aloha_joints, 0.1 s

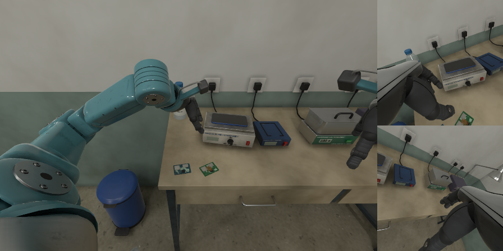R joints 111 13 -76 90 63 -97 72, 567 -10 268, 0 0 -100, 100 0 0, 96, tips 15 -12 123, 21 106 124, 4 106 125. L joints 42 65 -10 140 51 -100 98, 473 319 203, 31 -34 -89, -71 -70 2, 28, tips 15 -17 124, 16 -75 125, 6 -44 74. Torso joints 226. Camera 164 61 494, 57 56 -60, 70 -71 0
[0.740, 1.139, -0.176, 2.437, 0.890, -1.754, 1.710, 0.29, 0.015, -0.017, 0.124, 0.016, -0.075, 0.125, 0.006, -0.044, 0.074, 1.939, 0.228, -1.325, 1.570, 1.103, -1.686, 1.256, 1.00, 0.015, -0.012, 0.123, 0.021, 0.106, 0.124, 0.004, 0.106, 0.125, 0.226]

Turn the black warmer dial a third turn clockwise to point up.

[0.774, 1.018, -0.333, 2.445, 0.684, -1.842, 2.005, 0.16, 0.015, -0.028, 0.122, 0.016, -0.065, 0.123, 0.006, -0.044, 0.071, 1.940, 0.228, -1.325, 1.570, 1.103, -1.686, 1.257, 1.00, 0.015, -0.012, 0.123, 0.021, 0.106, 0.124, 0.004, 0.106, 0.125, 0.226]
